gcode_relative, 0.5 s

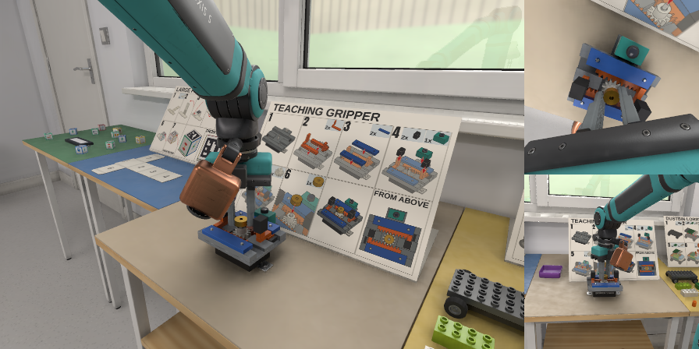R 554 -38 81, 0 0 -100, 14 -99 0, 23. Camera 78 -177 351, 92 19 -35, 20 -98 -1

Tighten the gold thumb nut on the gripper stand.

G91 G1 X0.0 Y-0.3 Z0.0 A-0.3 B-0.1 C0.2 S34.3
